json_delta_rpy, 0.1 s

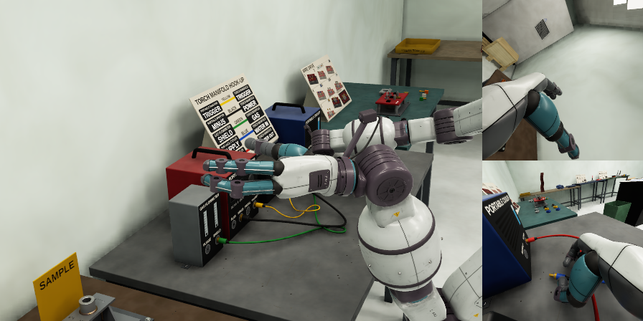R 576 -890 25, 39 -47 -79, -79 -61 -3, 15, tips 24 34 133, 26 83 135, 8 54 93. L 693 376 547, 95 -31 10, -31 -95 -2, 119, tips 21 14 152, 30 -130 154, 6 -130 154. Base. Camera 531 1241 881, 16 -92 -36, -99 -16 -4

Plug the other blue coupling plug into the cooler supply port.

{"right": {"position": {"x": 1.9, "y": -3.1, "z": -6.6}, "middle": {"middle_x": 1.0, "middle_y": 0.0, "middle_z": -0.1}}}
